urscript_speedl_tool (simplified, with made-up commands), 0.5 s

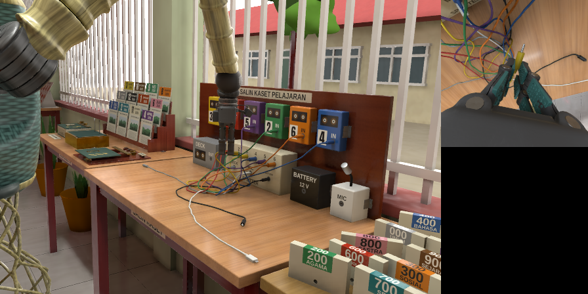R 27 257 1330, -1 100 0, -4 0 -100, 10. Base. Camera 425, 1 18 98, 100 -3 0

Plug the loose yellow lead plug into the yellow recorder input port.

speedl(in_tool([-0.099, -0.204, -0.056, -0.01, 0.00, -0.35]), a=5)
rq_move(255)
set_base([0.000, 0.000, 0.000])
